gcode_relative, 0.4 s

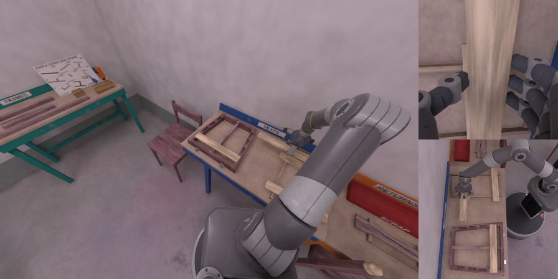R 591 -328 101, 7 -4 -100, 82 -56 7, 50, tips 0 -37 175, 30 36 178, 0 36 178, -30 36 178. Base. Camera 16 163 853, 63 5 -77, 8 -100 0

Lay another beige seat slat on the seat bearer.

G91 G1 X16.1 Y92.7 Z0.1 A-0.4 B-1.2 C0.4 S35.0
